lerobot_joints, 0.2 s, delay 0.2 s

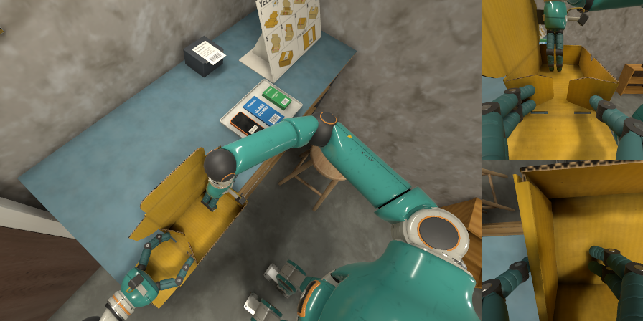R joints 97 45 -61 97 83 -100 -19, 503 -84 871, -1 -4 -100, 1 100 -4, 73, tips 0 -46 145, 12 44 146, -12 43 146. L joints 51 60 -28 95 134 -62 11, 487 119 889, -4 -96 -27, -100 4 -1, 75, tips 0 46 146, 12 -45 146, -12 -45 147. Torso joints 407. Base. Camera 385 80 1552, 19 -39 -90, -78 -62 11
{"right_j1.pos": 97.2, "right_j2.pos": 45.3, "right_j3.pos": -61.3, "right_j4.pos": 96.6, "right_j5.pos": 83.3, "right_j6.pos": -99.7, "right_j7.pos": -18.8, "right_grip.pos": 58, "right_thumb_x.pos": 0.0, "right_thumb_y.pos": -46.2, "right_thumb_z.pos": 145.3, "right_index_x.pos": 11.5, "right_index_y.pos": 43.9, "right_index_z.pos": 146.0, "right_middle_x.pos": -11.5, "right_middle_y.pos": 43.0, "right_middle_z.pos": 145.9, "left_j1.pos": 51.0, "left_j2.pos": 60.3, "left_j3.pos": -28.2, "left_j4.pos": 94.7, "left_j5.pos": 134.5, "left_j6.pos": -61.9, "left_j7.pos": 10.9, "left_grip.pos": 59, "left_thumb_x.pos": 0.0, "left_thumb_y.pos": 46.2, "left_thumb_z.pos": 145.6, "left_index_x.pos": 11.5, "left_index_y.pos": -45.5, "left_index_z.pos": 146.5, "left_middle_x.pos": -11.5, "left_middle_y.pos": -45.4, "left_middle_z.pos": 146.9, "t1.pos": 406.8, "forward.pos": 0.0, "left.pos": 0.0, "turn_left.pos": 0.0}

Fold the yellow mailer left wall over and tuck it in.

{"right_j1.pos": 96.8, "right_j2.pos": 44.8, "right_j3.pos": -62.0, "right_j4.pos": 95.9, "right_j5.pos": 82.7, "right_j6.pos": -99.6, "right_j7.pos": -18.9, "right_grip.pos": 61, "right_thumb_x.pos": 0.0, "right_thumb_y.pos": -47.1, "right_thumb_z.pos": 145.3, "right_index_x.pos": 11.5, "right_index_y.pos": 46.8, "right_index_z.pos": 146.8, "right_middle_x.pos": -11.5, "right_middle_y.pos": 47.9, "right_middle_z.pos": 146.7, "left_j1.pos": 54.4, "left_j2.pos": 58.3, "left_j3.pos": -32.3, "left_j4.pos": 96.9, "left_j5.pos": 132.3, "left_j6.pos": -56.9, "left_j7.pos": 14.0, "left_grip.pos": 63, "left_thumb_x.pos": 0.0, "left_thumb_y.pos": 50.8, "left_thumb_z.pos": 145.6, "left_index_x.pos": 11.5, "left_index_y.pos": -49.9, "left_index_z.pos": 146.5, "left_middle_x.pos": -11.5, "left_middle_y.pos": -49.4, "left_middle_z.pos": 146.9, "t1.pos": 406.1, "forward.pos": -0.1, "left.pos": 0.0, "turn_left.pos": 0.0}
